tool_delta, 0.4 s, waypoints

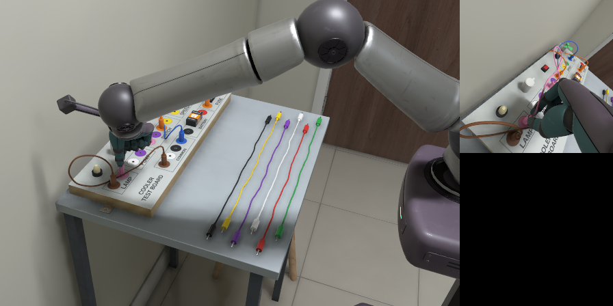R -184 642 792, -14 99 1, 7 0 100, 0, tips 15 38 125, 16 56 126, 6 44 75, -10 40 66, -21 39 60. Base. Camera 1534, 4 61 79, 100 -7 0

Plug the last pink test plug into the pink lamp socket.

R500500500500500500501t501513496i502488496m500500497r500500497l501500497 B500500500
